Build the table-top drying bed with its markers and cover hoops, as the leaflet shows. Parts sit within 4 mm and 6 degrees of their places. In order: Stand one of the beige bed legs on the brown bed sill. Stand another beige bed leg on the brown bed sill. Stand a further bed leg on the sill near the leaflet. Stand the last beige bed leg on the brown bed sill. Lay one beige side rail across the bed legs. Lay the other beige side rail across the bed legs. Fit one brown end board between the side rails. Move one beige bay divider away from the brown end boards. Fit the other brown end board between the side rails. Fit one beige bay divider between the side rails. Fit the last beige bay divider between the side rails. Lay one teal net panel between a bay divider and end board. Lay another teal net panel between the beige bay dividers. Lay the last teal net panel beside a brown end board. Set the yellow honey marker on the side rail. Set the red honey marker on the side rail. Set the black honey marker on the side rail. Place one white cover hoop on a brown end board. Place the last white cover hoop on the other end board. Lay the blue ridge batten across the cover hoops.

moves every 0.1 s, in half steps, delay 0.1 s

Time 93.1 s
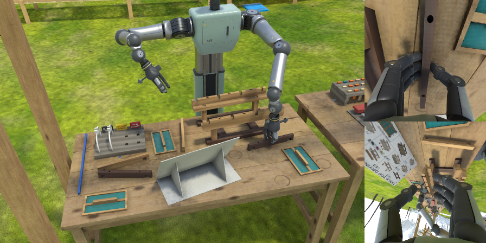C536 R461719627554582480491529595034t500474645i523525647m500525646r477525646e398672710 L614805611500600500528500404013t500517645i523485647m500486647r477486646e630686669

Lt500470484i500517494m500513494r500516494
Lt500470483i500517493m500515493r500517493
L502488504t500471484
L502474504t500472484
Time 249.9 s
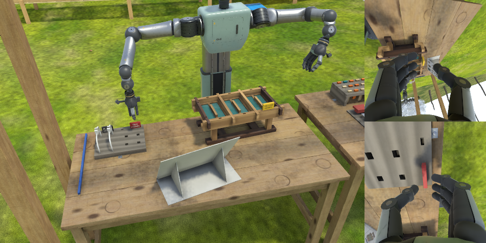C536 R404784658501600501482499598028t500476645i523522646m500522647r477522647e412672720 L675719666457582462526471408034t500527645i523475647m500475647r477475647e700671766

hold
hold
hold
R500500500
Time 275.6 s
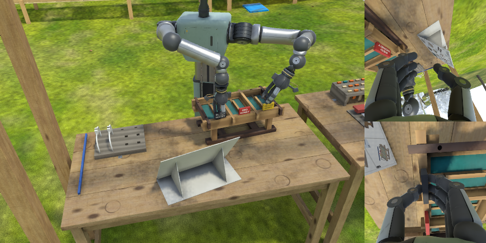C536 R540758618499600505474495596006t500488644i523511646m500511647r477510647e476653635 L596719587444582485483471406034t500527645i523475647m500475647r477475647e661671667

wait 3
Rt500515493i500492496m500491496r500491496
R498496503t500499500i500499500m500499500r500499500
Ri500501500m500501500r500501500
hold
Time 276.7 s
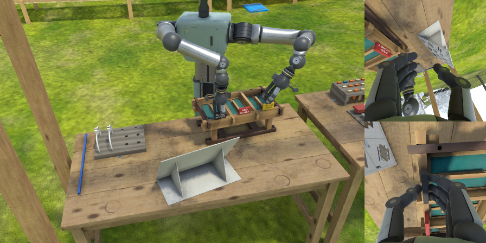C536 R540758619499600505474495596011t500485644i523514646m500513647r477513647e476653635 L596719587444582485483471406034t500527645i523475647m500475647r477475647e661671667

R498466503t500498500i500502500m500502499r500502499
R497454505498502499500t500497500i500503500m500503500r500503500
R492450504500504500500t500494500i500506500m500505500r500506500
R469466503500516500500t500491500i500509500m500509500r500509500
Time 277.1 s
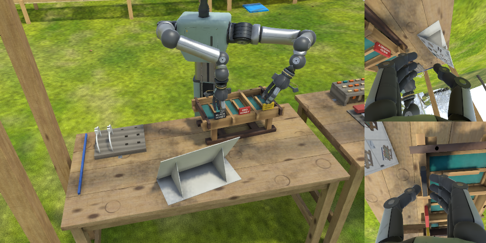C536 R539750619500600505475495597019t500481645i523518646m500518647r477517646e475650636 L596719587444582485483471406034t500527645i523475647m500475647r477475647e661671667

R441490505500532500500t500489500i500511500m500511500r500511500
R409504504499548502500t500488500i500512500m500512500r500512500e417504496
R389510505498560503500i500508500e404508501
R381512506498566503500e392514507
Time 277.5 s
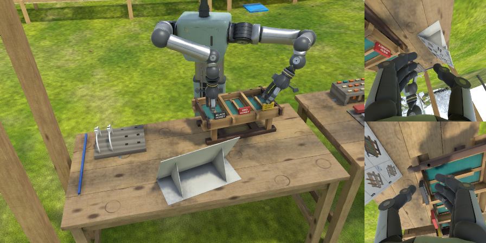C536 R525748619500600504502496600043t500469645i523531647m500530647r477530646e462648636 L596719587444582485483471406034t500527645i523475647m500475647r477475647e661671667

R379512508500568503500e395504517
R378510507500568503500e401490526
R376510506498568503500e401494533
R378512507498568503500e400510537
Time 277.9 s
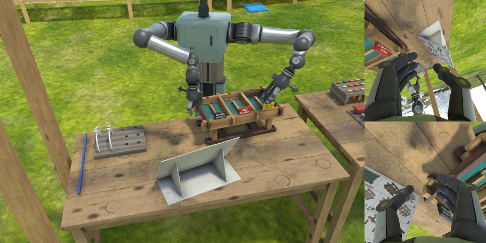C536 R498751619500600504551497586050t500466645i523533646m500533647r477533646e438648639 L596719587444582485483471406034t500527645i523475647m500475647r477475647e661671667

R376512506500568503500e400516545
R375512507500568503500e403518551
R378512507499568502500e411516557
R375514507499570502500e417516562
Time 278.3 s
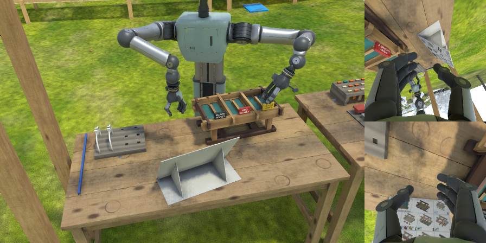C536 R472754620500600503587498550050t500465645i523533646m500533647r477533646e416651649 L595719587444582485483471406034t500527645i523475647m500475647r477475647e661672667

R375512507499568502500e425516565
R378512507498568503500e431516566
R379512505499568502500e442516565
R377512504499568502500
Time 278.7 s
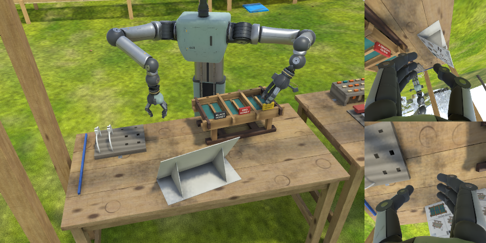C536 R445757621501600502600499499050t500465645i523533646m500533647r477533646e398654664 L596719587444582485483471406034t500527645i523475647m500475647r477475647e661671667

R377512504499568502500
R378512507499568502500
R379512505499566502500
R378512507499568502500e478510545
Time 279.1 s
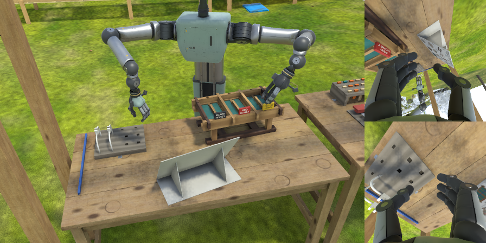C536 R418760622501600501586500450050t500465645i523533646m500533647r477533646e387658679 L596719587444582485483471406034t500527645i523475647m500475647r477475647e661671667

R379512505499568502500
R380510504499566502500
R384512504499564502500
R396512505499558502500
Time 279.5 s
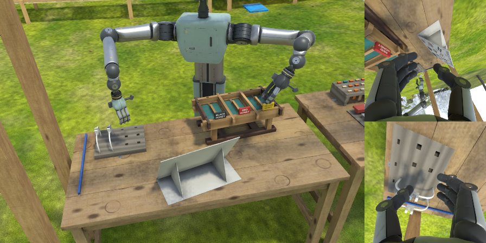C536 R391763622501600501551500414050t500465645i523533646m500533647r477533646e382661689 L595719587444582485483471406034t500527645i523475647m500475647r477475647e661672667

R411508505499550502500
R439504503499534502500e501500496
R463502503499520502500e503496492
R484500501499510502500e501500496
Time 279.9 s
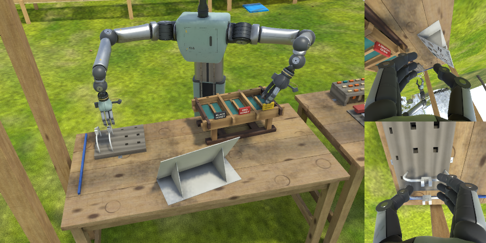C536 R374765623501600500520500402050t500465645i523533646m500533647r477533646e381664691 L595719587444582485483471406034t500527645i523475647m500475647r477475647e661672667

hold
hold
hold
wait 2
R504498501
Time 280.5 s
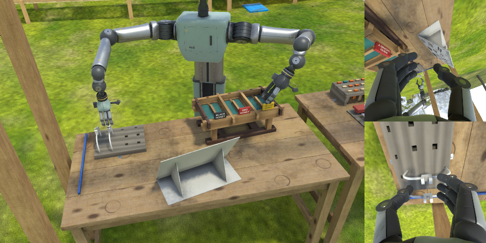C536 R373765623500600500517500402050t500465645i523533646m500533647r477533646e381664691 L595719587444582485483471406034t500527645i523475647m500475647r477475647e661671667

hold
hold
hold
R496516499500500497500
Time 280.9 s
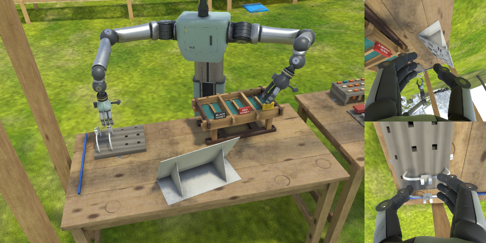C536 R373765623500600500517500402050t500465645i523533646m500533647r477533646e381664690 L595719587444582485483471406034t500527645i523475647m500475647r477475647e661671667

R491534499501498496500
R491546499
R496546499t500501500i500498500m500498500r500499500
R499538502t500505500i500495500m500495500r500495500
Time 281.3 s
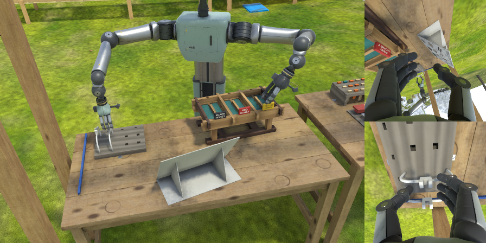C536 R372773622502600501518500402050t500465645i523533646m500533647r477533646e382667688 L595719587444582485483471406034t500527645i523475647m500475647r477475647e661671667

R502526504t500508500i500492500m500491500r500492500
R500512503t500511500i500489500m500489500r500489500
R500502503t500512500i500489500m500489500r500489500
Rt500508498i500496499m500496499r500496499
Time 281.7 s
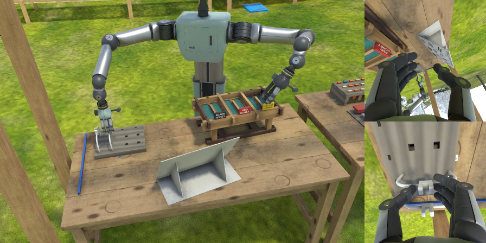C536 R372778622502600500518500402033t500473645i523524647m500524647r477524646e383670686 L595719587444582485483471406034t500527645i523475647m500475647r477475647e661671667

Rt500516494i500493497m500492497r500493497
Rt500525489i500489496m500486495r500489496
Rt500525488i500489496m500483494r500489496
Rt500524489i500489497m500477493r500489497
